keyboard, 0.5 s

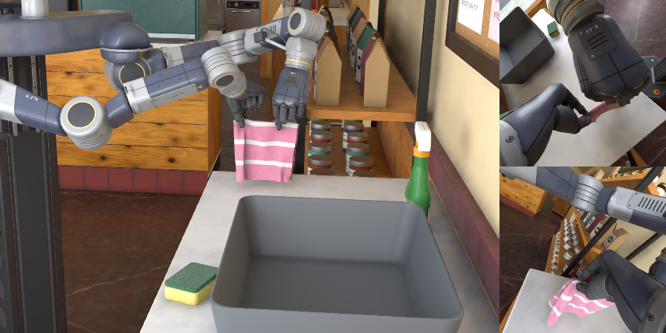R -10 412 1738, 10 94 34, 38 -35 86, 0, tips 13 39 125, 16 52 126, 6 45 62, -10 43 56, -22 42 51. L 79 413 1711, -5 92 38, 27 -35 89, 0, tips 16 -36 125, 17 -52 126, 6 -45 63, -10 -43 56, -22 -42 51. Camera 585, 0 29 96, 100 -2 0

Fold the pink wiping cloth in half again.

R> a2 f10 s11 i2 L> a4 f8 s10 i2 l1
